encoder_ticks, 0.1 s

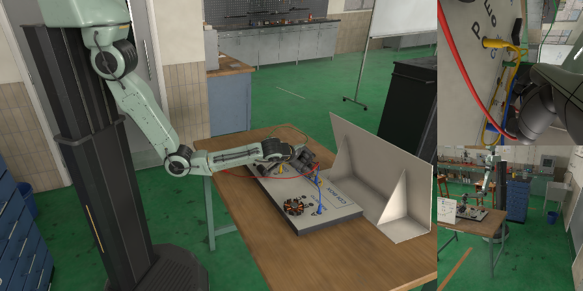R joints -20 18 87 39 -57 -109, 685 334 66, 77 19 -61, -24 97 0, 0, tips 22 42 129, 26 65 132, 9 54 75, -13 52 67. Torso joints 680. Base. Camera 758 -650 700, -40 78 -48, 90 43 -5
1816,2253,3038,2490,1400,810,0,22,42,129,26,65,132,9,54,75,-13,52,67,680,0,0,2048

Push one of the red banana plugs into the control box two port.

1816,2261,3012,2497,1413,798,0,24,53,125,27,56,126,8,54,75,-13,52,67,680,0,0,2048
